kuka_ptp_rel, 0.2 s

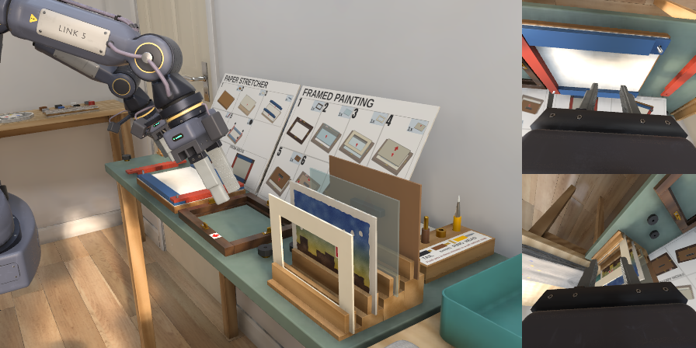R joints 20 10 -20 89 -19 45 14, 415 -577 184, 29 -31 -91, 73 69 0, 42. L joints -56 47 -36 94 -7 33 33, 532 -6 98, 42 0 -91, 0 100 0, 40. Torso joints 439. Base. Camera 97 -1237 440, 48 82 -31, 86 -51 -5

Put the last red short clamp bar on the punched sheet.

L: PTP_REL {A1 3.75, A2 -4.62, A3 -0.71, A4 5.22, A5 -1.53, A6 -3.41, A7 -4.17}
